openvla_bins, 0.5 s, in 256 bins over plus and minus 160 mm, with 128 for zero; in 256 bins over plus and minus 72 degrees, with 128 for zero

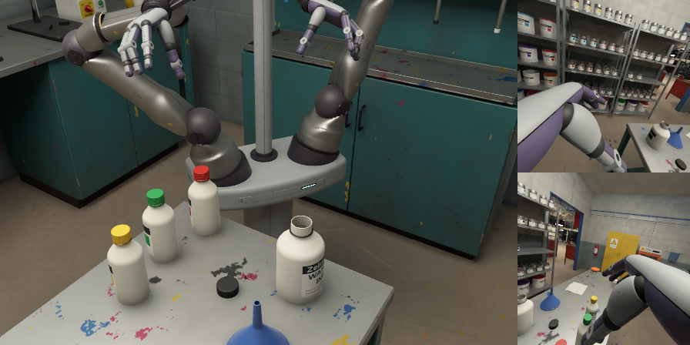R -196 -209 1016, 27 96 -6, -42 7 -91, 106, tips 16 -12 136, 28 115 137, 6 116 138, -18 116 134. L 160 -291 1180, -21 94 -26, -91 -9 41, 106, tips 17 12 136, 28 -115 137, 6 -116 138, -18 -116 134. Camera 725, -1 -85 -53

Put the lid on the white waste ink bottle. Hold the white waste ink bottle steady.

132 136 123 134 126 136 209 128 138 129 127 117 128 128 118 128 129 117 128 130 145 113 123 126 122 255 128 128 128 128 128 128 128 128 128 128 128 128
